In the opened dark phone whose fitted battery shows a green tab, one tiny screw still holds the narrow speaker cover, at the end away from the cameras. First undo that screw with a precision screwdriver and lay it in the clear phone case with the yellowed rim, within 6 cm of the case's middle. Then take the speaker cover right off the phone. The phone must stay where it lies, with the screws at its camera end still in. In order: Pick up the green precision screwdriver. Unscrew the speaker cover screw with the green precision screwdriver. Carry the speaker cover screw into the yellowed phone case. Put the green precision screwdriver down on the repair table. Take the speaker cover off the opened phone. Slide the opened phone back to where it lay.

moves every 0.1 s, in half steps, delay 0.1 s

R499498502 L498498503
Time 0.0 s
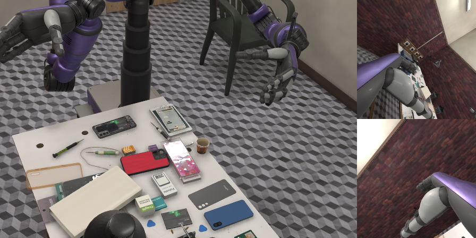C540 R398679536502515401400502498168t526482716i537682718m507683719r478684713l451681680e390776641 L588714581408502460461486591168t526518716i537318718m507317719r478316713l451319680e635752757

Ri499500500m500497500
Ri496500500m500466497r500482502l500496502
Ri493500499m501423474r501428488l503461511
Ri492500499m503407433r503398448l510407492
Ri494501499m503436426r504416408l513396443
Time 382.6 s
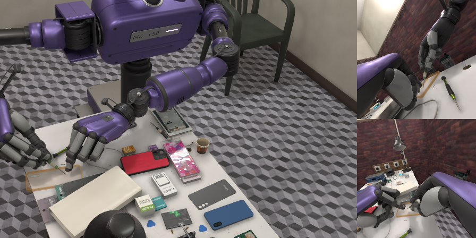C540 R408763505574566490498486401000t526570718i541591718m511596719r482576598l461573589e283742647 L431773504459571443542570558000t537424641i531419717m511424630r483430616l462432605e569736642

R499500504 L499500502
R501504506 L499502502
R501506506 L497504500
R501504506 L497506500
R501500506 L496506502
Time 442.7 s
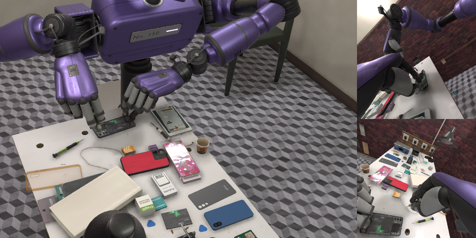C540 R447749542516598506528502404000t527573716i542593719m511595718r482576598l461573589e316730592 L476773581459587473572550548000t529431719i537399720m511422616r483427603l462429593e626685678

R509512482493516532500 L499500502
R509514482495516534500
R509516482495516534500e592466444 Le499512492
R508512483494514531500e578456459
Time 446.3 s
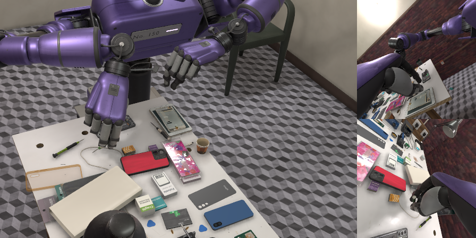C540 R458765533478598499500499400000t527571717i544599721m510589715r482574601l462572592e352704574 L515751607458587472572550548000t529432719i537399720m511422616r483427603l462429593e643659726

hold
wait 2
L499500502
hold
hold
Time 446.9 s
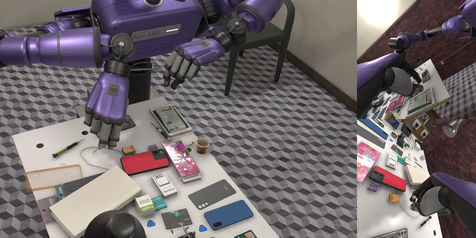C540 R458765533478598499500499400000t527571717i544599721m510589715r482574601l462572592e351704574 L515751607458587473572550548000t529432719i537399720m511422616r483427603l462429593e643659726

hold
Ri498495499m501503501
hold
hold
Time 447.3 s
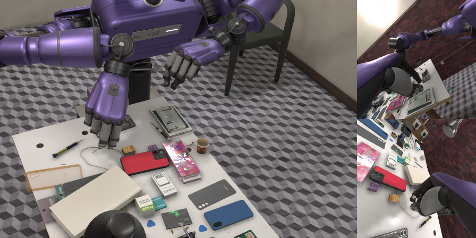C540 R458765533478598499500499400000t527571717i544600722m511589715r482574601l462572592e351704574 L515751607458587472572550548000t529432719i537399720m511422616r483427603l462429593e643659726

Ri498494498
Rm500504502
Ri499496499
hold
hold
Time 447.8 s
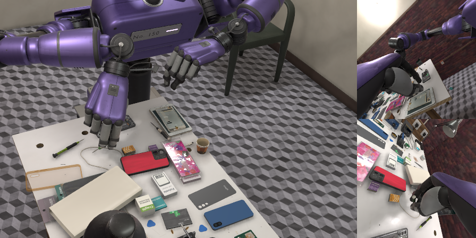C540 R458766533479598499500499400000t527572717i544601722m510590715r482574601l462572592e351704574 L515751607458587472572550548000t529432719i537399720m511422616r483427603l462429593e643659726

hold
R502508504502500501500
R506514502502498504500
R509518502502498507500e532494487
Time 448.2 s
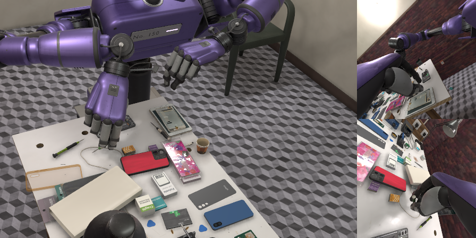C540 R459766533478598500500500400000t527572717i544601722m510590715r482574601l462572592e353704573 L515751607458587472572550548000t529432719i537399720m511422616r483427603l462429593e643659726

R510516503501500506500i499496499e536486489
R510514503499500504500e534486491
R510514503499500504500e534488491 L499498502
R509512502499500504500e534496488
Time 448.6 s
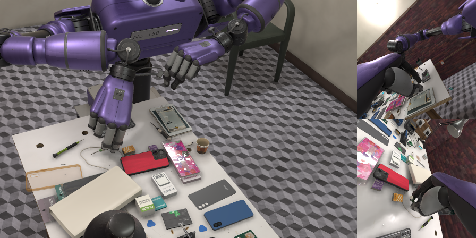C540 R460770533473596501500501400000t527572717i545602722m510590714r482574601l462572591e357700572 L515751607458587473572550548000t529432719i537399720m511422616r483427603l462429593e643659726

R509512502499500504500e535500486
R506510502499498504500e530496490
R506510502499498504500e528490493
R506508502i499497499m501504502e528488496
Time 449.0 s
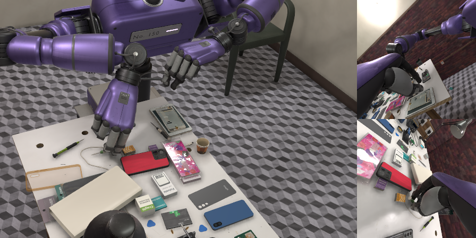C540 R462773533468595501500501400000t527572717i545603722m510589714r482574601l462572591e363696572 L515751607459587473572550548000t529432719i537399720m511422616r483427603l462429593e643659726

R503508502499500502500m501504502e524492495
Re519498494
hold
Rm500504502
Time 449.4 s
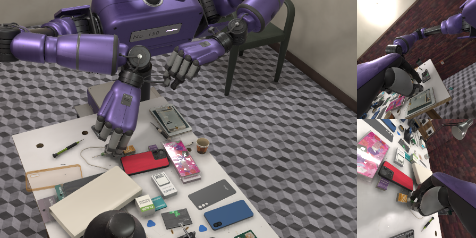C540 R463774533466594500500500400000t527572717i544603722m511590715r482574601l462572591e365694572 L515751607458587473572550548000t529432719i537399720m511422616r483427603l462429593e643659726

R499498502500500500500i500498500
hold
hold
R499500502
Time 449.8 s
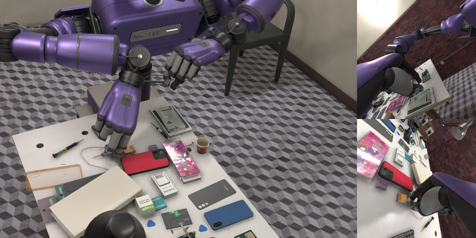C540 R463773533466594500500500400000t527573717i545603723m511591715r482574601l462572591e365694572 L515751607458587473572550548000t529432719i537399720m511422616r483427603l462429593e643659726

hold
Rt500502499i500499499
Rt500501500i500499500m500501500
R499498502t500499500i500501500l500500501
